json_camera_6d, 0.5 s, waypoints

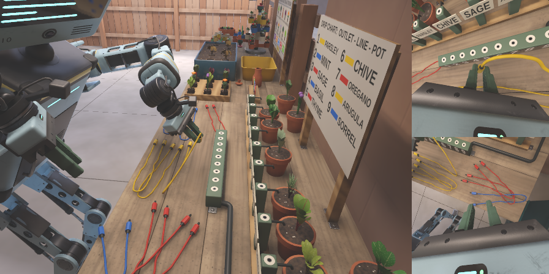R -249 53 505, 40 67 63, 46 45 -77, 27. L -27 0 895, 58 63 52, -40 77 -49, 13. Base. Camera 1370, 2 -86 -50
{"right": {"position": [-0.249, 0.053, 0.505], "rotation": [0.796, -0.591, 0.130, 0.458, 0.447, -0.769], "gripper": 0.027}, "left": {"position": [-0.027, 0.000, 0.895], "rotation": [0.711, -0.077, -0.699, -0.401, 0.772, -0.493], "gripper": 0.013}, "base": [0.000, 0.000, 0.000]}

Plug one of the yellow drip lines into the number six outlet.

{"right": {"position": [-0.249, 0.054, 0.505], "rotation": [0.796, -0.591, 0.130, 0.458, 0.447, -0.769], "gripper": 0.027}, "left": {"position": [-0.013, 0.014, 0.855], "rotation": [0.736, -0.503, -0.453, -0.149, 0.533, -0.833], "gripper": 0.000}, "base": [0.000, 0.000, 0.000]}
